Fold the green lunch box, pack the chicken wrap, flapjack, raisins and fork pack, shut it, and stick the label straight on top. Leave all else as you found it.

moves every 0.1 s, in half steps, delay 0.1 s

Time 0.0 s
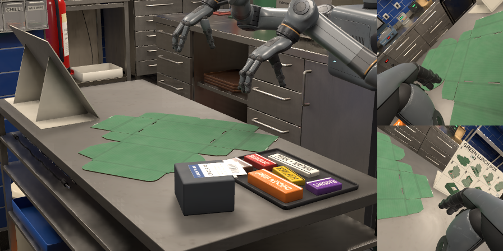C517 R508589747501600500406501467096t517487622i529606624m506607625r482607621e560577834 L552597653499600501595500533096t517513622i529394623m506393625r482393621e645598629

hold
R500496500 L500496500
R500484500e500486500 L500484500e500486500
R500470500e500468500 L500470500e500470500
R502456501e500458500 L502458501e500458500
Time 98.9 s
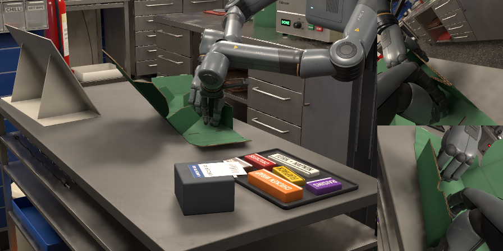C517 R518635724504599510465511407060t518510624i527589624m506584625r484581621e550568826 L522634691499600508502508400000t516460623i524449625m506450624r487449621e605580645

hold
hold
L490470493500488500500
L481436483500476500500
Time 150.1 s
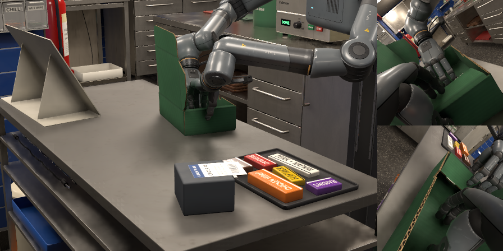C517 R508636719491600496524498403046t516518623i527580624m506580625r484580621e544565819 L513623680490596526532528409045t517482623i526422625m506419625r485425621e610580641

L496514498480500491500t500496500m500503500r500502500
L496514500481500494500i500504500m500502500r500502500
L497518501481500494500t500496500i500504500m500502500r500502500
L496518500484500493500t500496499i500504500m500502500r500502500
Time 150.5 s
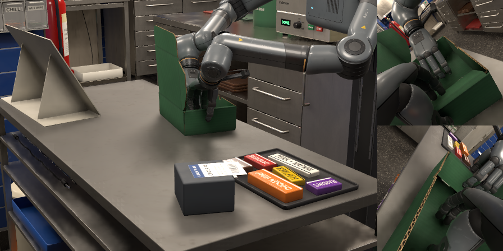C517 R508636718491600496525498403046t516517623i527580624m506580625r484580621e543565819 L513625680495599514533514407039t517479623i526425624m506422624r485427621e608578640

L496520498487500494500t500496499i500504500m500502500r500503500
L496522498490500498500t500496500i500504500m500502500
L498526499493500497500m500502500r500502500
L498528499495500498500i500503500m500502500
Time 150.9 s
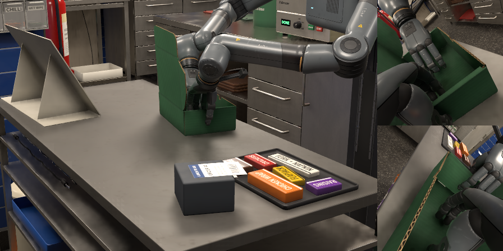C517 R508636719491600496525498403046t516517623i527580624m506580625r484580621e543565819 L513629679499600503533503406032t517475623i526428624m506425624r485430621e606577641

L497528497496500498500t500496499i500504500m500503500
L497524497t501495499i500505500m500503500r500501500
L497516497498500499500t501494499i500505499m500503500
L500510496t501493499i500506499m500503500r500501500
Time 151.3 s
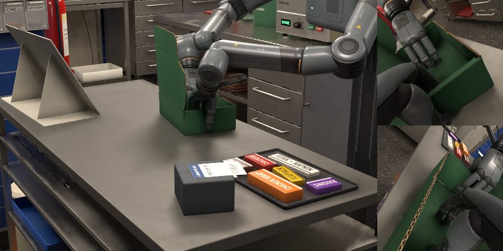C517 R508636718491600496525498403046t516517623i527580624m506580625r484580621e543565819 L513633679500600500533501406026t517472623i526431625m506428624r485431621e605578642

L501506494t500493499i500507499r500501500
L500506491t500492498i499508498m500503499r500502500
L500508489t500492498i499509498
L501508487t501491498i499510498m500504499r500503499
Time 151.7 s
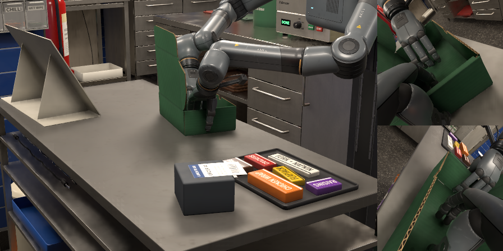C517 R508636719491600496524498403046t516518623i527580624m506580625r484580621e544565819 L513634679499600500533500406024t517470622i526430625m506429624r485431621e605578642

L502508486t501491498i499511498
L502508486t501490497i499512497r500504499
L502508486t501490497i499513497m500506498
R500520504 L502508486t501489497i499514497
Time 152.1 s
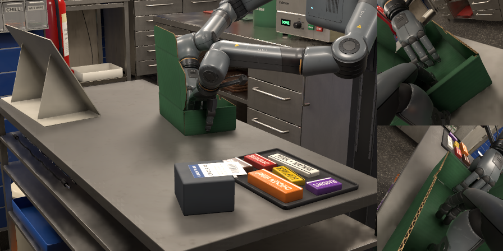C517 R508636719491600496524498403045t516519623i527581625m506580625r484580621e544565819 L513633678499600501533501406023t517469622i526430625m506429625r485431621e606578642

Li499515496
Lt501488496m500506498
Lt501487496i499515496
Lt501486495i499516496m500506498r500504499
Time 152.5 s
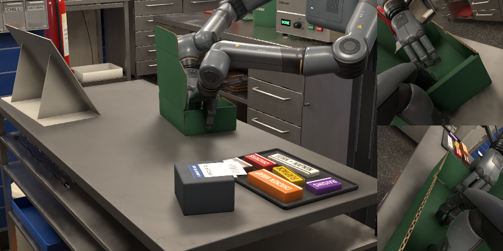C517 R508636718491600496524498403046t516518623i527581625m506580625r484580621e544565818 L514634678499600501533501406022t517468622i526430624m506430624r485431621e606578641

R499520508 Lm500506498r500504499
Lr500504499
hold
L499506493m500504499
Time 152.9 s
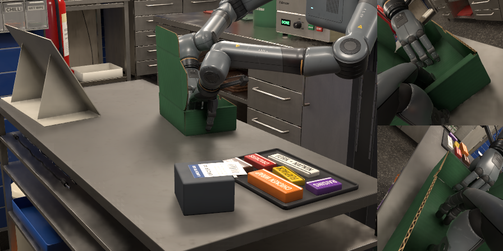C517 R508636719491600496525498403047t516518623i527582625m506580625r484580621e543565819 L514634677499600500533501406017t517466621i525433624m506432623r486433620e606578641

hold
hold
hold
Lt501489497
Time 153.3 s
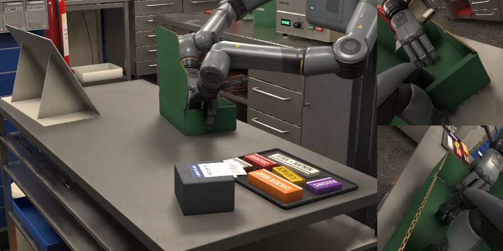C517 R508636719491600496525498403047t516518623i527582625m506580625r484580621e543565819 L514634677500600500533501406016t517466621i525434624m506433623r486434620e606578641

hold
R499502506 Lt502487496i499515496m500506499
R499470506
R499436502t500498500
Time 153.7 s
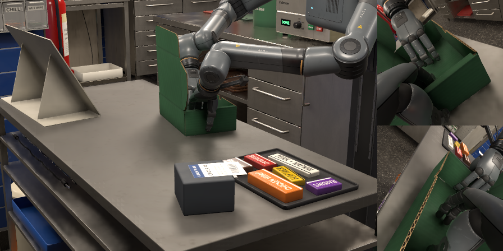C517 R508635719492600497525499403049t517515624i527581625m506580625r484580621e544565819 L514634677500600500533500406015t517466622i525435624m506434623r486435620e606578641

R498418499t500498500e488460517 Lt501485495m500504499r500502500
R503426503498500495500t500499500e490462517
R503456503
R501488503
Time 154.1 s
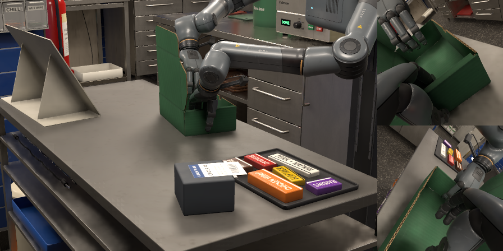C517 R508620720493600496524498403050t517514624i527580625m506580625r484580621e542558823 L514634677500600500533500406013t516465622i525436624m506435623r486436620e606577641

Lt502485495i499513496m500504499r500502500
hold
L500500500
Lt502484495r500503499
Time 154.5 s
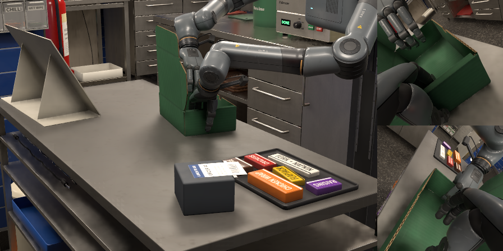C517 R508619720494600496524498403050t517514624i527580625m506580625r484580621e542557823 L514634677500600500533500406012t516465622i525437624m506436623r486437620e606577641

R500500500
hold
Li499512496m500504499
hold
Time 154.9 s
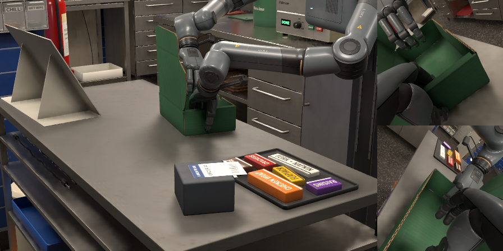C517 R508619720494600496524498403050t517514624i527580625m506580625r484580621e542557823 L514634677500600500533500406007t516462621i525439623m506438623r486438620e606577641

R501498503499500497500 Li499512496m500504499r500502500
R508476526488498477500 Lt503487496r500501500
R518450549476496455500 L500500500i499512496
R522446555471496446500 Lm500503499r500501500
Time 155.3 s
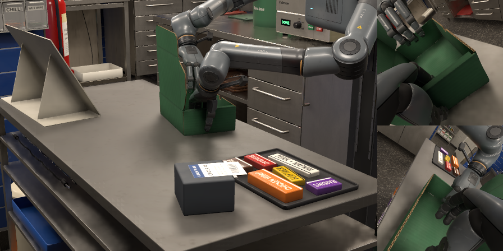C517 R510616723505599490524490404050t517514624i527580625m506580625r484580621e542557825 L514634676500600500533500406005t516461621i525441623m506439623r486439620e606577641

R522458549473496451500
R513478530483496469500 Lt503486495i499512496m500504499
R507492510493498486500
hold
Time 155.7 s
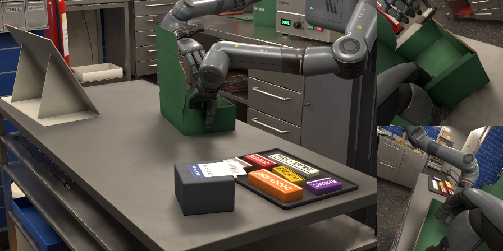C517 R514608731532591476521468407050t517514624i527580625m506580625r484580621e547558831 L514634677500600500533500406005t516461622i525441624m506440623r486439620e606577641

hold
hold
Rt513506501i501509500m500504500
Rt540526495i503528496m500517503r499509501
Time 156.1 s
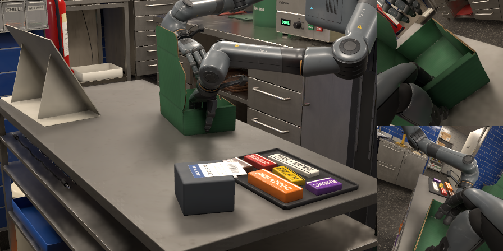C517 R515608731533591476520468407050t518514624i527580625m506580625r484580621e547558831 L514634677500600500533500406005t516461622i525441624m506440624r486439620e606577641

Rt552548479i505547484m500547495r497530498
Rt538564462i505546477m500562480r495548488
Rt501566456m500550475r495549478 Li499513495m500505498r500502499
Rt483545470r497532480
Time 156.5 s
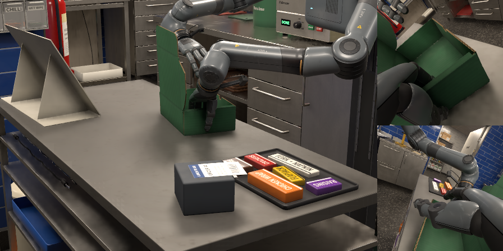C517 R515608731533591476520468407051t573559605i531626611m506626621r482611619e547558831 L514634677500600500533500406005t516461622i525441624m506440624r486439620e606577641

Rt483521487i501508492m500509491
Rt492506497r499505494
R502500496501500498500t497501499 Lt503487496i499512496m500504498r500501500
R516500463502500486500t499501499 Lt502489497i499510497
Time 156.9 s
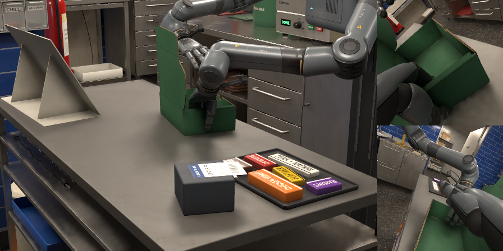C517 R515608731533591476520468407028t559602575i533642597m506653601r478643598e547558831 L514634677500600500533500406004t516462622i525441624m506440623r486440620e606577641

R534500423502500470500t497501499 Lt502491498i500509497m500503499
R546502400503502464500t494502500 Lt502491497i500508497m500502499
R547502398504502462500t500500499e478524425
R545502402503502464500t502500500e482520422 Lt502492497i500507497
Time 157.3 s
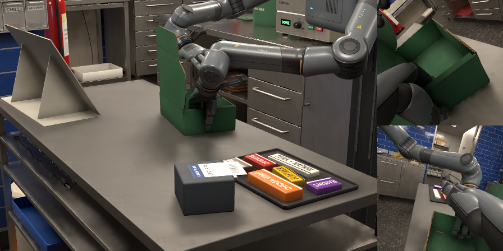C517 R523608715552582477513466407027t555604574i533642597m506653601r478644597e543563821 L514634677500600500533500406005t516462623i525441624m506440623r486440620e606577641

R541502407504502467500 Lt502493498
R535510415502502477500 Li500507498
R528522423500502485500 Lt501493498r500500501
R517532431
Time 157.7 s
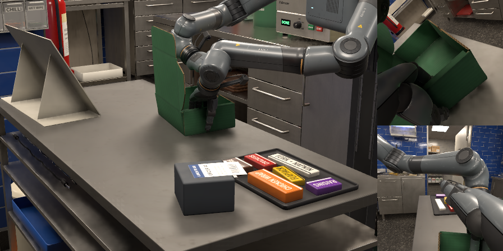C517 R532607696567571478505466406028t558603574i533642597m506653601r478644597e540567804 L514633677499600500533500406005t517463623i525442624m506441623r486440620e606577641

R509540439502500495500
R500546456r500501499 Lt502491498r500501500
R494546473 L498522499t502489496m500501500r500502499
R492544494e502506495 L501524498
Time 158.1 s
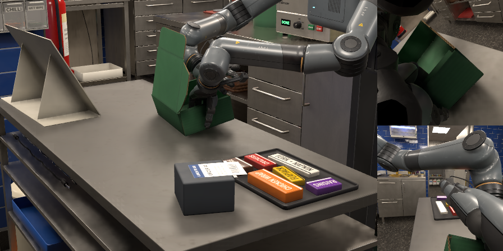C517 R536611685568570478506465407028t558603574i533642597m506653601r479640601e541570792 L514631677499600502533502406005t516463623i524442624m506441623r486440621e605577641

R492548508r499505495
R489552515r500504496
R487554519
R482502492501500498500r500502497 L487516494502500496500
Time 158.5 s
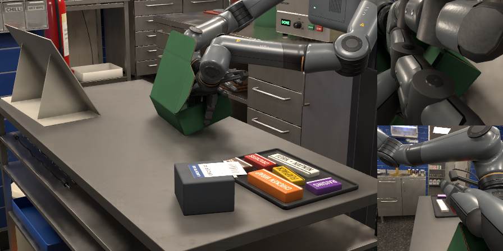C517 R538615685567571477507464407028t558603574i533642597m506653601r478646595e542571791 L513629677498600503534503406006t515464623i524443623m506442623r486442620e605576641

Rr500501499 L489522495
Rr500500499
R493512501r500499501
Rr500500499 L496522498
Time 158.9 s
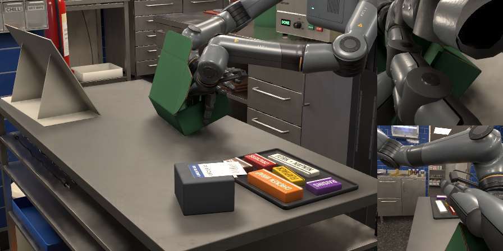C517 R536614684567571477507463407028t558603574i533642597m506653601r478646595e542571791 L512629676499600504534505406005t517464623i524443623m506442623r486442620e605576641

R491506496501500498500r500499501 L494522499t501489497 B500500500
R491500496r500498502 L494522499498502499500
R496494500
R498490504501500498500
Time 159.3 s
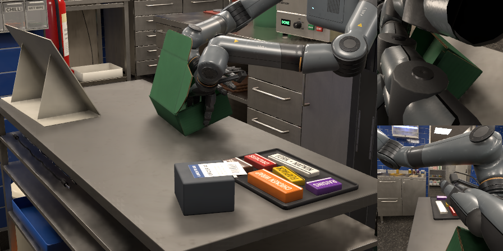C517 R536612684566571477508463407028t558603574i533642597m506653601r478644597e542571791 L513629677499600504533504406005t517464623i524443624m506442623r486442620e604576641

R502486505
R504480506
R506476507
R510474507
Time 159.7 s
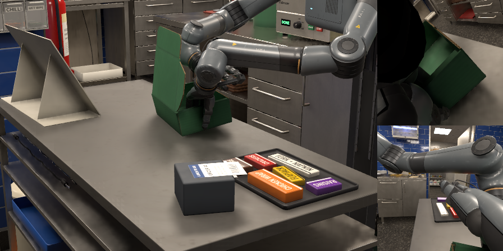C517 R537609685567571477507463407028t558603574i533642597m506653601r478644597e541570795 L511632676500600504533503406005t517463623i525442624m506441623r486441620e605577641

R518472508 L502498501
R519472513
R517472512
R517470512 Lt501491497i499508497
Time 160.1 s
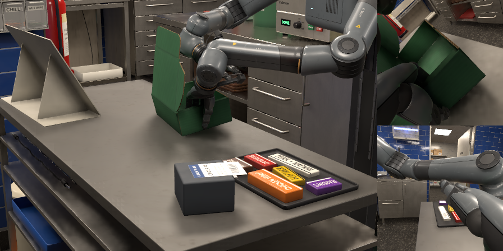C517 R540603687567571477507463407028t558603574i533642597m506653601r478644597e540569799 L512631676499600503533504406005t517463623i525442624m506441623r486441620e605577641

R520468513e495484526
R517474512
R508488506
hold
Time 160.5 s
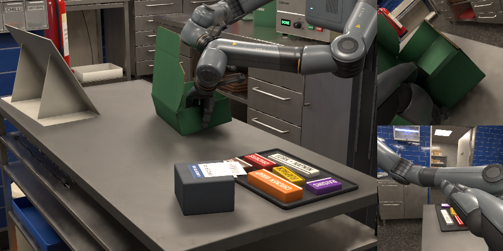C517 R544597690567571477507463407028t558603574i533642597m506653601r478644597e540566804 L512631676499600503533503406005t517463623i525442624m506441623r486441620e605577641

hold
hold
R502500501
R499508506 L502502501
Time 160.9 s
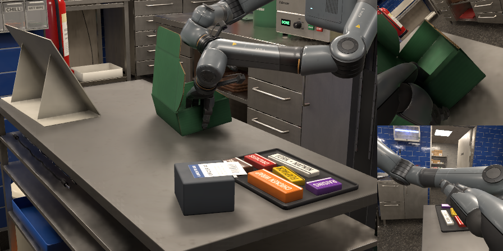C517 R544597689567571477507463407028t558603574i533642597m506653601r478644597e540566804 L512631676499600503533503406005t517463623i525442624m506441623r486441620e605577641

R494526515501502498500 L500508500498500499500
R488540523503502497500 L500512500496500498500
R487544525504502495500 L500514500496500498500
R485544524504502495500 L500514500496500498500
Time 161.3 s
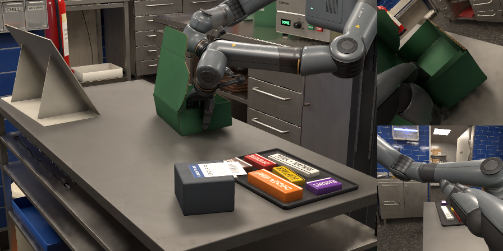C517 R542602693568570478506465407028t558603574i533642597m506653601r478644597e541568806 L512633676500600502533502406005t517463623i525442624m506441623r486441620e604577642

R487546525 L500514500496500500500
R488536521503500499500 L500510500496500500500
R495518511
L501508498
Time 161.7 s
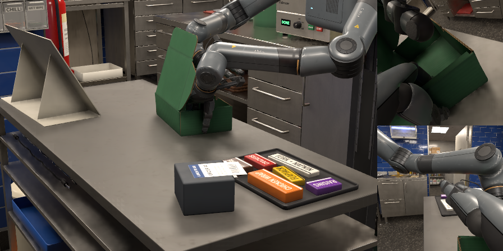C517 R540610697569569478505466406028t558603574i533642597m506653601r478644597e543571807 L512635676500600499533499406005t517463623i525442624m506441623r486441620e604577642

R496506500501502498500
hold
R497504501
R501498503
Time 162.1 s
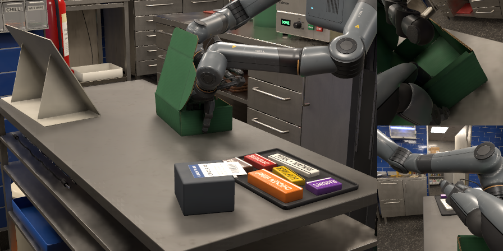C517 R540610697569569478504466406028t558603574i533642597m506653601r478644597e543571807 L512635676499600499533499406005t517463623i525442624m506441623r486441620e604577642

R505484504
R507474505e493484516
R508474501502504501500
R506484496506512501500
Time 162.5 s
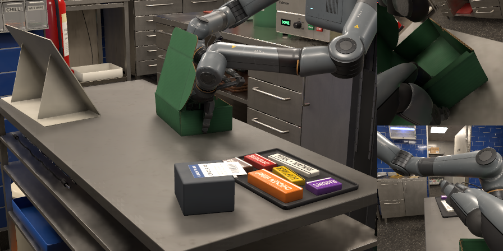C517 R541607698569569478503466406028t558603574i533642597m506653601r478644597e543569809 L512635676500600499533499406005t517463623i525442624m506441623r486441620e604577642

R501494492511520500500
R498500490513526501500
R496504489514530504500
R496502489510524502500
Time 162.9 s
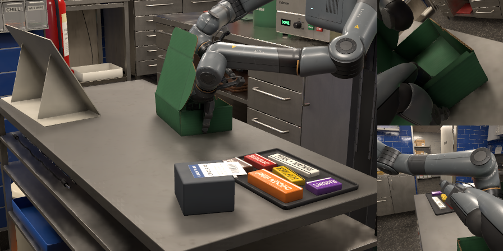C517 R542606697565571473488474404028t558603574i533642597m506653601r478644597e542566814 L512635676500600499533499406005t517463623i525442624m506441623r486441620e604577642

R498500495504512500500r500501500
hold
hold
hold
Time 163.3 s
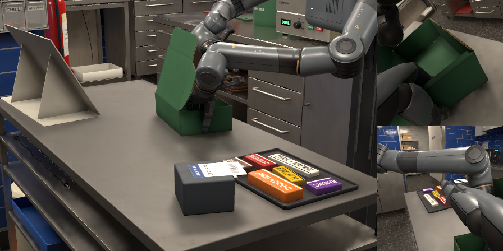C517 R541606696562573470480478404028t558603574i533642597m506653601r478645597e541563817 L512635676500600499533499406005t517463623i525442624m506441623r486441620e604577642

hold
hold
R496502498
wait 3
R503510493509510500500
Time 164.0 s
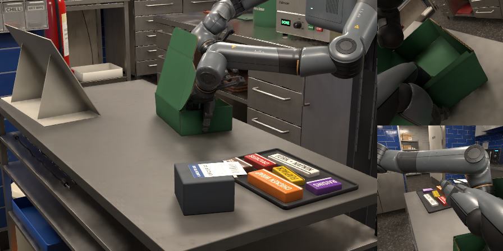C517 R541606696562573470481478404028t558603574i533642597m506653601r478645597e541563817 L512635676500600499533499406005t517463623i525442624m506441623r486441620e604577642

R505520489516518498500
R505526489513518499500e486474496
R503530493509512500500e492486494
R500534496506506501500
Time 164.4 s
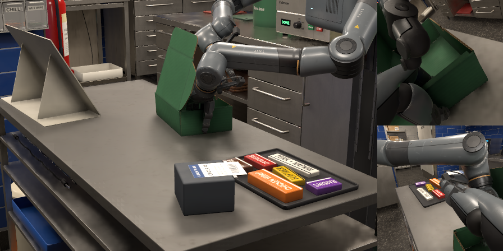C517 R542610694559575471470486405028t558603574i533642597m506653601r478645597e539559816 L512635676500600499533499406005t517463623i525442624m506441623r486441620e604577642

R499538497
R498538499
R500536500 Lt500492498i499509497
R500524500
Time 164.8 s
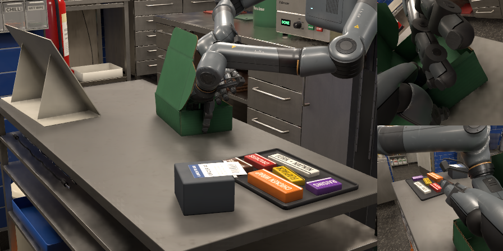C517 R542617694559576471469488406028t558603574i533642597m506653601r478645597e540561815 L512635676500600499533499406005t517463623i525442624m506441623r486441620e604577642

hold
hold
hold
R498510499
R498520499
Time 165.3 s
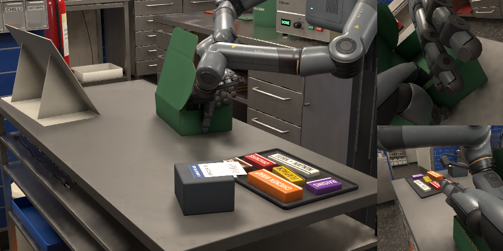C517 R542620694559576471469488406028t558603574i533642597m506653601r478645597e540563814 L512635676500600499533499406005t517463623i524442624m506441623r486441620e604577642

R498524499
R498524499
R500526500r500497503
R499532502r500497503
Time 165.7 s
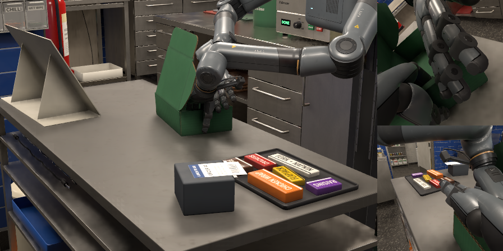C517 R542624693558576470469487406028t558603574i533642597m506653601r478646595e541565813 L512635676500600499533499406005t517463623i524442624m506441623r486441620e604577642

R497536501r500498502
R497540503 Lt501491497m500501500r500500501
hold
R497528507r501495506
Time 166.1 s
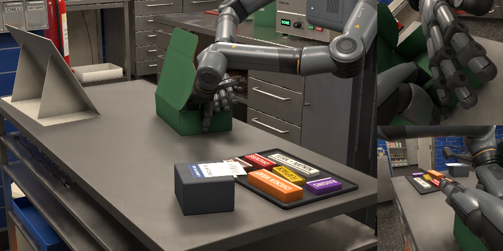C517 R543627693556577469471483406028t558603574i533642597m506653601r477650590e543568813 L512635677499600499533499406005t516463623i524442624m506441623r486441620e604577642

Rr501494508 Lr500502499
Rr501493509
Rr501492511 Lt501494498i499507498
Rr501491511 L498506495t500498499i500502499m500501500r500500501
Rr501490512 L498504495t500501500i500499500m500499500r500499501
Rr501490512 Lt500501500i500499500m500498500r500498500
Rr501490512 L497502497t500502500i500498500m500498500r500497500
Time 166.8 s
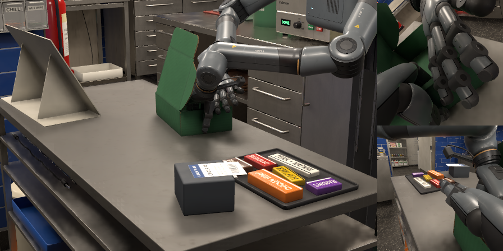C517 R543627693554578468471482406028t558603574i533642597m506653601r478649590e543568813 L512635676500600499533499406006t516464623i525441624m506441624r486441621e604577642

Rr501490513 L497500497t500503500i500498500m500497500r500497500
Rr501489513 Lt500507500i500495500m500494500r499494500
L496498498t500512501i501488500m500489501r499490499
Rr501488514 L498496499t501511501i501487500r499491500
